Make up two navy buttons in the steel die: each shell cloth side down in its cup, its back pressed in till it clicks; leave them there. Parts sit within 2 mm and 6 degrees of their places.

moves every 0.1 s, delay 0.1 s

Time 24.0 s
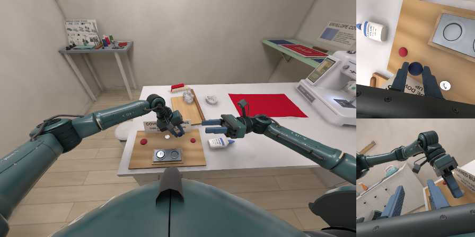C545 R518584325400500495495534594047e614573268 L497615339556583496418554483028e404568294

R461502505500500501500 L482461482495494463500
R459502505 L482460482495494463500
R459503505 L481460483495494463500
R462502503 L481462484495494464500
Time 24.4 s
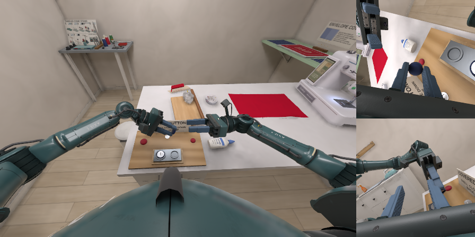C545 R502585327400499494494534594047e605579276 L490599332590544499457586472028e389577275

R467501500 L482466486496494465500
R478500499 L487476491497496474500
R488500499 L492486495498497483500
R496500501 L497494499499499492500
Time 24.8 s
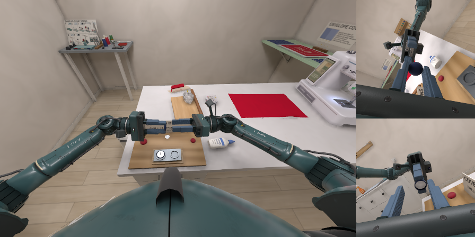C545 R490586328400499495495534594047e600582280 L483587327600504504497594466028e387585261

hold
L500500500500500499500
hold
hold
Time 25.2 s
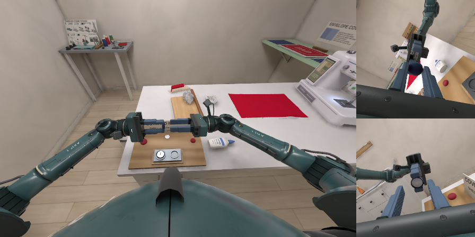C545 R489586328400499495495534594047e599582280 L483586327600499505502594466028e388586260

R498501500
R496502500
R491503500
R488503500
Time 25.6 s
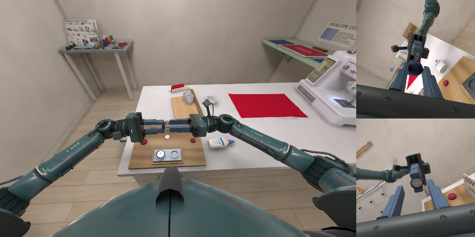C545 R488586328400499495495534594047e598583281 L483586327600499505502594466028e388586260

R487502500
R489501500
R493500500
R497500500499500500478
